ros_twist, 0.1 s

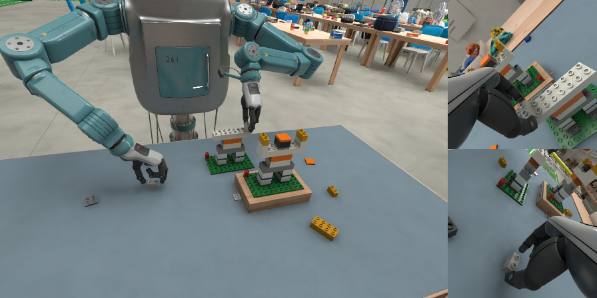R 481 -153 31, 0 0 -100, 19 98 0, 25, tips 15 19 124, 15 74 125, 6 44 74. L 413 168 151, 1 0 -100, -100 -2 -1, 16, tips 15 -26 124, 15 -70 125, 6 -45 63. Base. Camera 1036 -114 524, -78 25 -57, 27 96 6

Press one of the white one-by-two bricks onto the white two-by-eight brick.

right_twist: {linear: {x: -0.006, y: -0.002, z: -0.036}, angular: {x: 0.00, y: 0.00, z: 0.00}}
right_gripper: {position: 0.019}
right_thumb: {thumb_x: 0.000, thumb_y: 0.040, thumb_z: 0.000}
right_index: {index_x: -0.002, index_y: -0.046, index_z: 0.000}
right_middle: {middle_x: 0.000, middle_y: 0.000, middle_z: 0.000}
left_twist: {linear: {x: 0.000, y: 0.000, z: 0.000}, angular: {x: 0.00, y: 0.00, z: 0.00}}
left_gripper: {position: 0.019}
left_thumb: {thumb_x: 0.000, thumb_y: 0.000, thumb_z: 0.000}
left_index: {index_x: 0.000, index_y: -0.010, index_z: 0.000}
left_middle: {middle_x: 0.000, middle_y: 0.000, middle_z: 0.000}
cmd_vel: {linear: {x: 0.000, y: 0.000}, angular: {z: 0.00}}
